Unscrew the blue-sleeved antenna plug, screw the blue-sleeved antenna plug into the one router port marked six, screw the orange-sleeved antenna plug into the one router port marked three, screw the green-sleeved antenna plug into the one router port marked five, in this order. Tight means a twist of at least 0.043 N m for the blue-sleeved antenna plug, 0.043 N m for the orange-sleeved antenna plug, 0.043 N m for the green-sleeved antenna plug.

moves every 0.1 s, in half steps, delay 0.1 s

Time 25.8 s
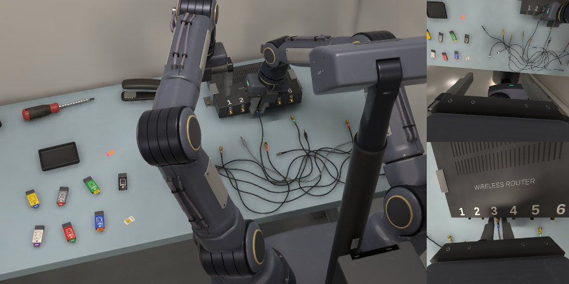C548 R530854593470595503593528523016e594756542 L495776530500600500597500524110e484720452

R499498498491500537484
R502496499494500527500
R501498497
R499498496503500489500
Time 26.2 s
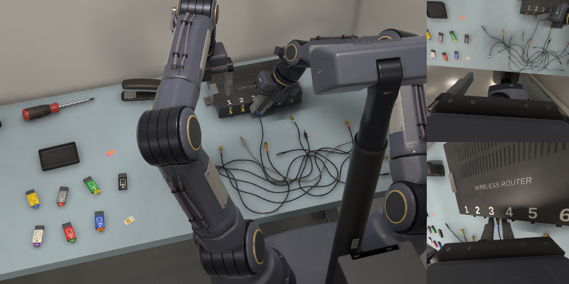C548 R530854593450587498585549521016e605760546 L495776530500600500597500524110e484720452

R501500497507500470500
R501500497511500461500
R501500497510500459500
R501500497510500459500
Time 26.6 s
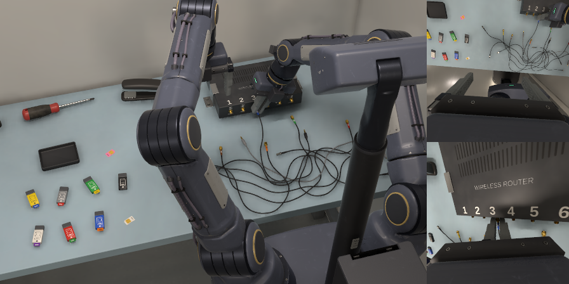C548 R530854593468595503593530523007e591755541 L495776530500600500597500524110e484720452

R503500497510500459500
R503500497511500461500
R503500497511500461500
R503500495510500459500
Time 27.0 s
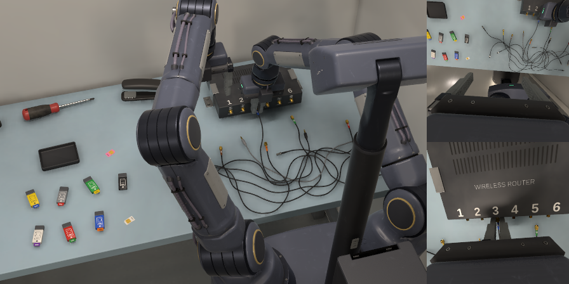C548 R531854593497599510597501524007e574755535 L495776530500600500597500524110e484720452

R505500494510500459500
R505500494510500459500
R505500494509500462500
R504500492509500462500
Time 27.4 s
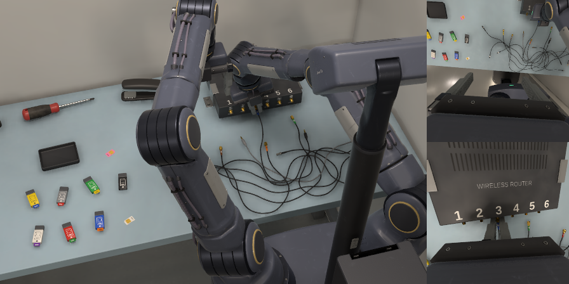C548 R531854593526595518593471523007e560762530 L495776530500600500597500524110e484720452

R506500492509500463500
R504500492505500475500
hold
R503500491
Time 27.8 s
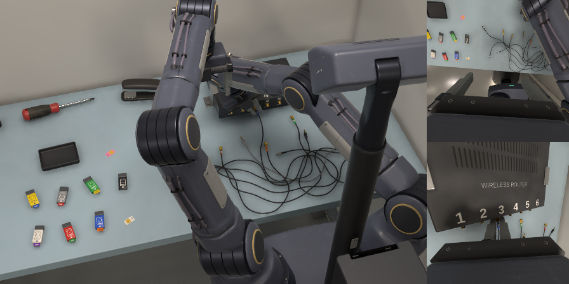C548 R531854593545587523584451521007e553768527 L494776530500600500597500524110e484720452

hold
R504500492499502498510
R504500492499502498509
R503500495
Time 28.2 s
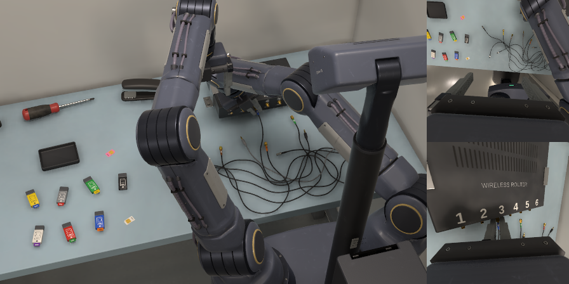C548 R531854593545586523584451521007e553768527 L495776530500600500597500524110e484720452

R503500497494500514500
R501500497491500530500
R503496501491502538500
R500500500489500539500
